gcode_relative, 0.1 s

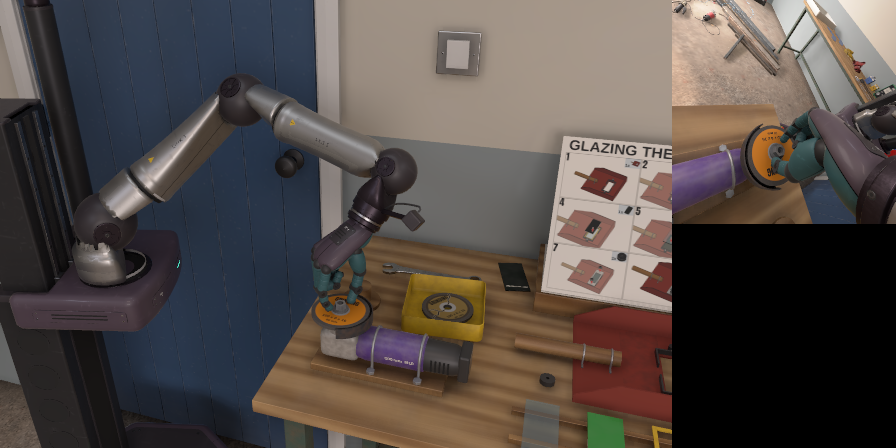R 519 -155 121, 1 0 -100, -85 -52 -1, 15, tips 16 26 124, 15 68 125, 6 44 74, -10 40 66, -22 39 59. Base. Camera 577 -1032 735, -6 88 -47, 100 6 -2

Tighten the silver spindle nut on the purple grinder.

G91 G1 X0.5 Y-0.4 Z0.4 A-0.3 B0.1 C12.7 S14.6
